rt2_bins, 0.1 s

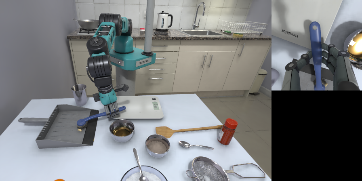R 480 440 47, -17 -3 -98, 33 94 -8, 17, tips 0 -16 122, 19 16 123, 0 16 123, -19 14 123. Camera 793 888 465, -63 -60 -50, -71 71 3

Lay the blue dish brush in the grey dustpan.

0 128 128 128 128 128 128 250 128 128 128 128 128 128 128 128 128 128 128 128
